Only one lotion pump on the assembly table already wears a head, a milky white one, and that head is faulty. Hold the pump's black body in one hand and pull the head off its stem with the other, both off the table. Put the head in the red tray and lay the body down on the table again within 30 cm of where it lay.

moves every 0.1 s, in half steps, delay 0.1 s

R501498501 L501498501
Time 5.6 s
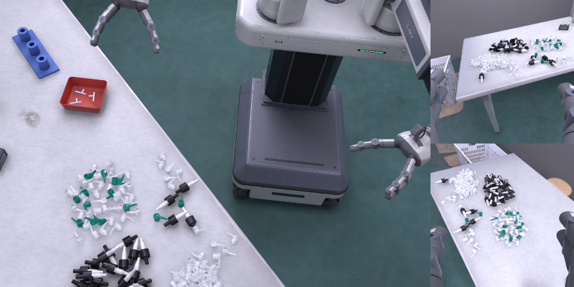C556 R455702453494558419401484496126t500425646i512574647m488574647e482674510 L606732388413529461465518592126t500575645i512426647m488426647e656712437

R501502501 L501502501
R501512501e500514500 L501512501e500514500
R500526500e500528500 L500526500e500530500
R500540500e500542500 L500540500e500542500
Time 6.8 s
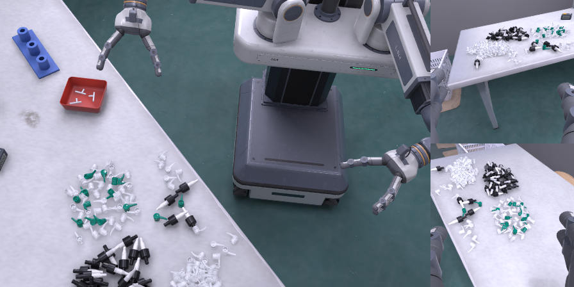C556 R456724453494558419401484496126t500425646i512574647m488574647e482695510 L606755388413529461465518592126t500575645i512426647m488426647e656733437

R501536501e500540500 L501536501e500540500
R500540500e500544500 L500540500e500544500
R500534500e499538499 L500534500e500538500
R501520501e500524500 L501520501e500526500
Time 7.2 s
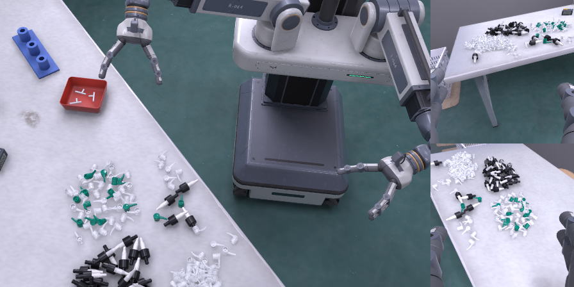C556 R455732453494558419401484496126t500425646i512574647m488574647e482703510 L606763388413529461465518592126t500575645i512426647m488426647e657741437

R501506501 L501506501
hold
hold
hold
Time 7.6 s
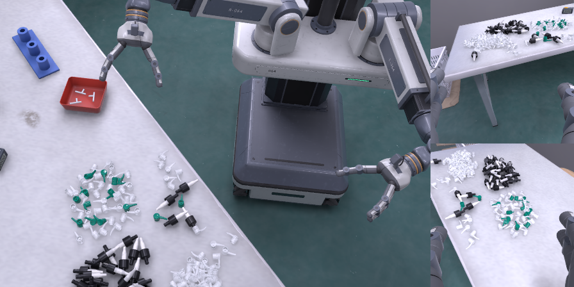C556 R456734453494558419401484496126t500425646i512574647m488574647e482706510 L606764388413529461465518592126t500575645i512426647m488426647e657744437

hold
R507502493t500506500i500494500m500494500
R513504482501500501500t500512500i500488500m500488500
R520508475504498501500t500511500i500489500m500489500
R524510467506496502500t500509499i500490499m500490499
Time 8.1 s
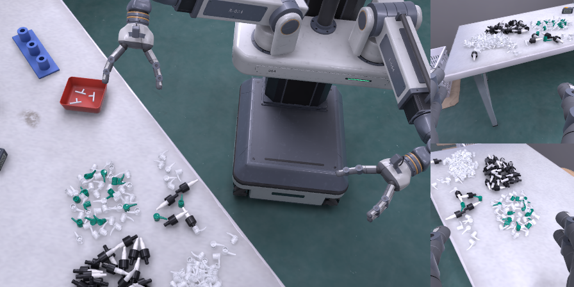C556 R457735452494558419401483496119t500431646i512567647m488567647e483707508 L606765388413529461465518592126t500575645i512426647m488426647e657744437

R531512458507496504500t500507500i500489500m500489500
R535514451510494504500t500506500i500489500m500489500
R539514447513492506500t500506500i500488500m500488500
R540516442514492505500t500507500i500489500m500489500
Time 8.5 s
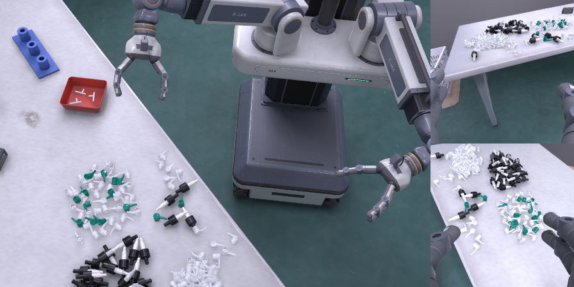C556 R464738442495564423402481491092t500443646i512552647m488552647e489707497 L606765388413529461465518592126t500575645i512426647m488426647e657744437

R542516441514492505500t500507500i500489500m500489500
R540518442514492505500t500508500i500488500m500488500
R540518442515492508500t500509500i500488500m500488500
R543516442515492508500t500509500i500494500m500494500
